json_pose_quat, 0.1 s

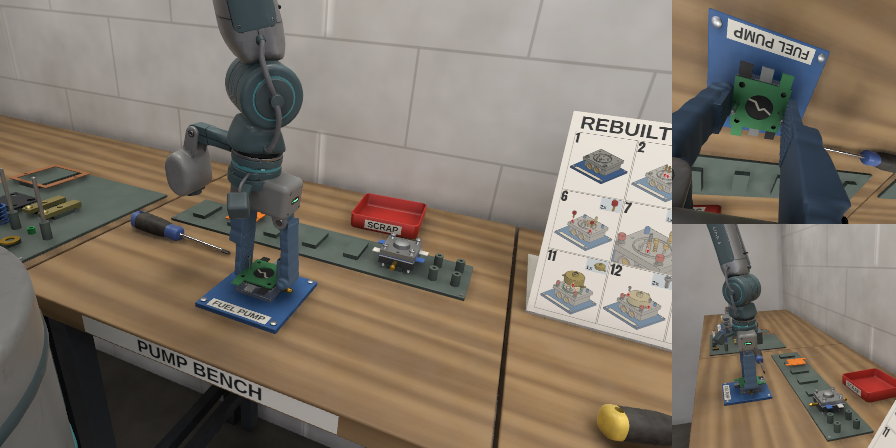R 419 -123 37, 1 11 -99, 3 99 11, 55. Base. Camera -52 -417 372, 85 30 -43, 36 -93 7
{"arm": {"position": [0.419, -0.123, 0.037], "rotation": [0.005, 0.013, 0.998, 0.057], "gripper": 0.055}, "base": [0.000, 0.000, 0.000]}

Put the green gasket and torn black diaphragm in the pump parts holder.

{"arm": {"position": [0.419, -0.123, 0.043], "gripper": 0.054}}
